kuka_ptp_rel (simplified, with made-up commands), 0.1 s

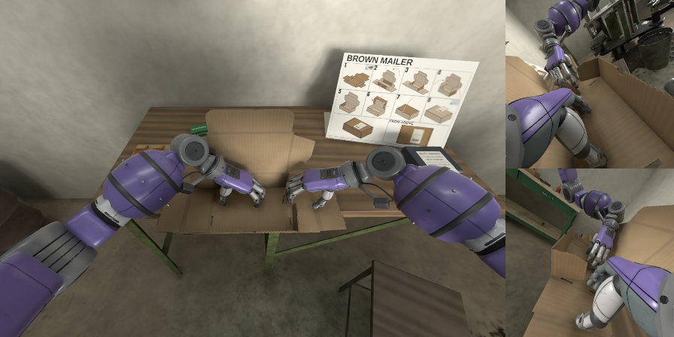R joints 57 49 -42 95 96 -60 -59, 469 -145 829, 4 21 -98, 20 96 22, 57, tips 15 11 124, 21 83 126, 3 82 125, -13 83 121. L joints 66 28 -48 91 74 -74 -50, 475 36 816, 1 0 -100, 1 100 0, 82, tips 16 0 125, 21 -94 126, 4 -101 125, -13 -97 121. Torso joints 427. Base. Head 0 48. Camera 164 -1 1307, 67 0 -74, 0 -100 0

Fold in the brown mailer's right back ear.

R: PTP_REL {A1 1.48, A2 -1.42, A3 -1.91, A4 1.19, A5 -5.03, A6 -0.11, A7 6.21}
R: GRIP(58.0)
L: GRIP(78.5)
L: SET_index({index_x 0.0, index_y -1.1, index_z 0.0})
